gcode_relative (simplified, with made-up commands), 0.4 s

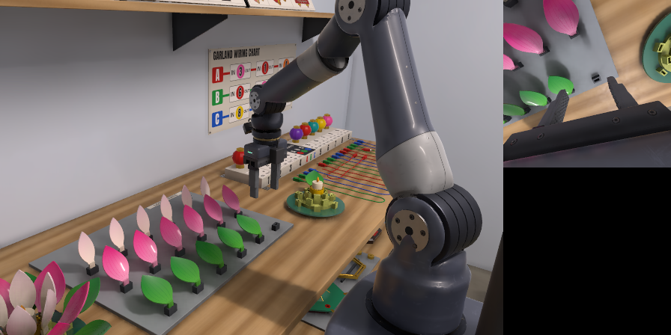R 473 -163 119, -1 0 -100, -14 -99 1, 67. Base. Camera -26 664 525, 51 -79 -34, -83 -56 4

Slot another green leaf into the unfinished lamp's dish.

G91 G1 X-0.6 Y56.2 Z-27.0 A0.3 B1.6 C7.8 S66.9
